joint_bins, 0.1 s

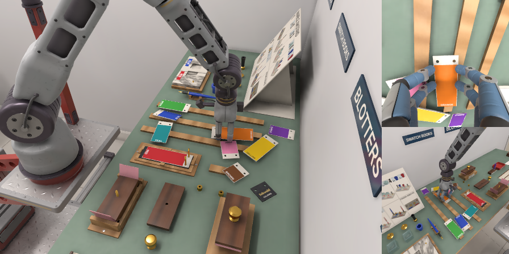R joints -28 32 112 19 31 -88, 745 286 874, 1 20 -98, -17 97 19, 38, tips 18 -27 146, 18 27 146, -18 27 146, -18 -27 146. Torso joints 384. Base. Camera 845 -433 1498, -22 73 -65, 96 29 0

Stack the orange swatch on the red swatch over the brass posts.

128 129 128 128 128 128 85 128 128 128 128 128 128 128 128 128 128 128 128 128 128 128 128
